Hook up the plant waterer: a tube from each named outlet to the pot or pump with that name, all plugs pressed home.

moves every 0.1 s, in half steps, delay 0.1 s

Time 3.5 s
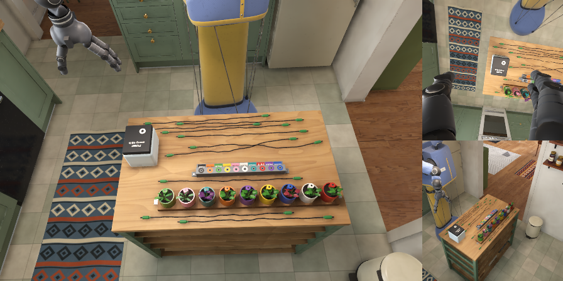C560 R390667425500600500599500510152t500408677i515590678m485590678e356549526

R504470503e493472493
R503482505e493484493
hold
hold
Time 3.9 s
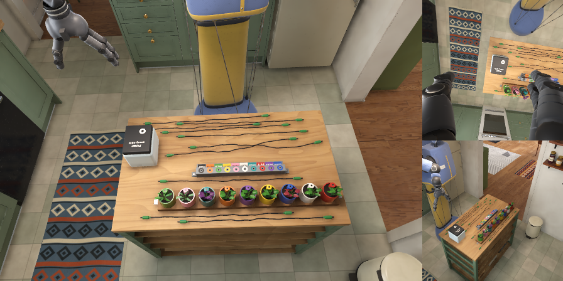C560 R391663425500600500599500510152t500408677i515590678m485590678e355544526

hold
R502494502
hold
B499500502
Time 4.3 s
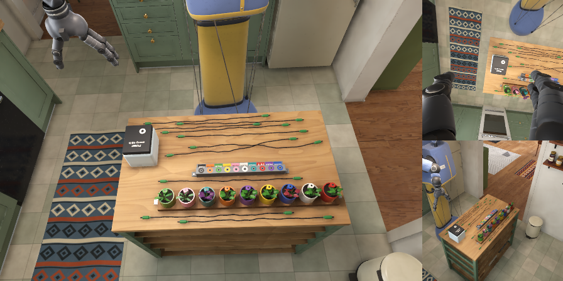C560 R390663425500600500599500510152t500408677i515590678m485590678e355544526

B497500511
B492499525
B487497540
B484497553
